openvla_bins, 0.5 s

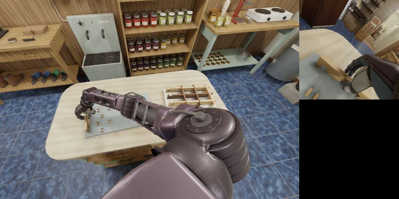R -381 105 700, 0 58 82, -97 19 -14, 23, tips 12 22 105, 20 57 105, 6 57 106, -9 34 55, -18 32 50. Base. Head -44 55. Camera 679, 0 -58 -82

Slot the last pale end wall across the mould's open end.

128 128 128 128 128 128 0 128 136 128 128 120 128 128 120 128 128 128 128 128 128 128 128 128 128 128 128
